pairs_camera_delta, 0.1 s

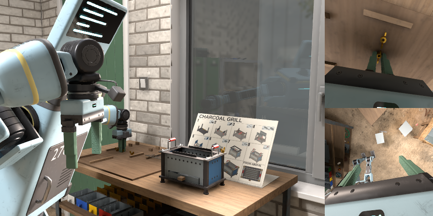R -164 100 698, 1 99 11, -20 11 -97, 110. L -235 246 1921, 0 99 11, 68 -8 73, 13. Base. Camera 482, 0 -99 -11

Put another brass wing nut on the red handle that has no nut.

R: position x=+0 y=+0 z=+0 | L: position x=+0 y=-2 z=+0 grip=-13 | base forward=+0 left=+0 turn_left=+0.0
